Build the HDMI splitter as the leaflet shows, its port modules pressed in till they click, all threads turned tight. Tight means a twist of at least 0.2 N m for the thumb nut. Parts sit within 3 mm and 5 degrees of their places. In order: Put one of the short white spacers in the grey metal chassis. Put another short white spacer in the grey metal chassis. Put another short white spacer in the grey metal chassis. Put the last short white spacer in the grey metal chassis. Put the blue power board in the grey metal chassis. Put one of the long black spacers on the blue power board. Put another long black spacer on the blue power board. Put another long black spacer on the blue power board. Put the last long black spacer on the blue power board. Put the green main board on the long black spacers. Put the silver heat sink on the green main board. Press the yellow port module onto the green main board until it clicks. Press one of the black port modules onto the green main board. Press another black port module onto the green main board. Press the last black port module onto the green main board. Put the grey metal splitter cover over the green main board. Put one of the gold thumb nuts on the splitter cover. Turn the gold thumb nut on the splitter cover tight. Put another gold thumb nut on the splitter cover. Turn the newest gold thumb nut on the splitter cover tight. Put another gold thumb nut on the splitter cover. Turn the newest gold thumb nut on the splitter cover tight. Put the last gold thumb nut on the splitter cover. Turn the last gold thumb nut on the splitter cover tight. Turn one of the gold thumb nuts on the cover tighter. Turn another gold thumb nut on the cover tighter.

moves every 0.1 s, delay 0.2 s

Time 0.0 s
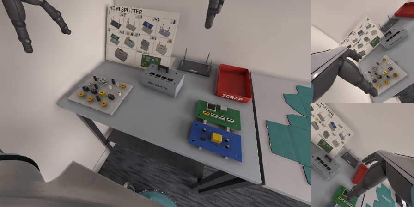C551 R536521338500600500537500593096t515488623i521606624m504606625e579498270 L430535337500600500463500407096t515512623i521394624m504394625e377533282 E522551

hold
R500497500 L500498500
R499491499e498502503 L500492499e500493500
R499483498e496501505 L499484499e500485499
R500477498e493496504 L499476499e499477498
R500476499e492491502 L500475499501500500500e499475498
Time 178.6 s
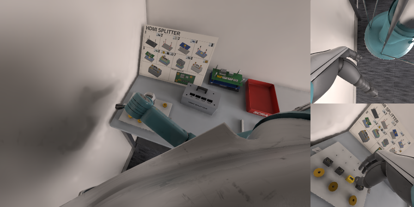C557 R494632329500600500533500594022t516529624i521568625m504565625e545607269 L450705193531570436528429435096t515512623i521394624m504394625e451596166 E474557

R500525500500499500500t500496501i500502501m500502500
R500527500t499490503i500504502
R500523500
R501516500m500502501
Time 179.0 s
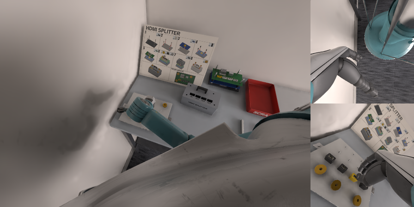C557 R494638329500600500533500594007t516540621i521561623m504562624e546607268 L450705193531570436528429435096t515512623i521394624m504394625e451596166 E474557

R501508500t500498500
hold
hold
R500500500
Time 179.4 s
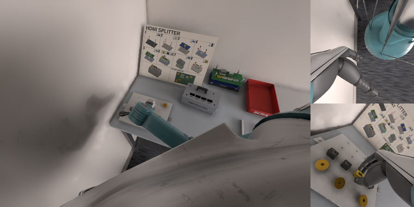C557 R494645329500600500532500595023t515528624i521566625m504567625e547607266 L450705193531570436528429435096t515512623i521394624m504394625e451596166 E474557

Rt500503500i500497500m500497500
Rt500505500i500495500m500495500
Ri500495500m500495500
Rt500504500i500495500m500495500
Rt500504500i500495500m500495500
Rt500499500i500499500m500494500
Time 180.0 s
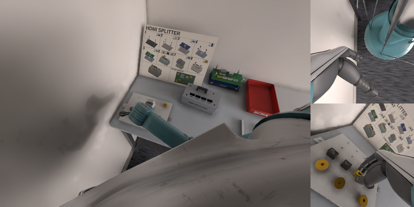C557 R494645329500600500532500595015t515532624i521561626m504562625e547607266 L450705193531570436528429435096t515512623i521394624m504394625e451596166 E474557

Rt500504499i500497499m500499499
Rt501510497i500494498m500499498
Rt501516495i500491497m500498498
Rm500496498
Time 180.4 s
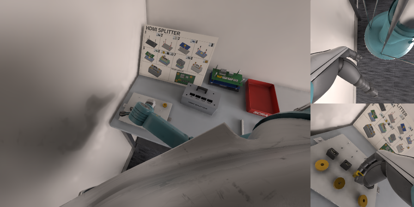C557 R494645329500600500532500595013t515531625i521559626m504559626e547607266 L450705193531570436528429435096t515512623i521394624m504394625e451596166 E474557

R500499500i499490496m500495498
R500490500
R501479500
R510467498t502514496i499491497e504500504
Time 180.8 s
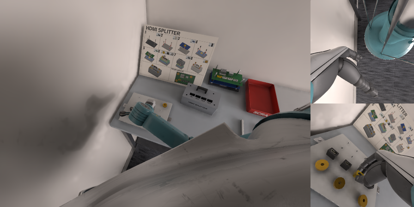C557 R494645329500600500532500595011t515533624i522559625m504560625e547607266 L450705193531570436528429435096t515512623i521394624m504394625e451596166 E474557

R521461498e511501505
R533462503e517501506
R541467509e522500508
R546473514e526499510
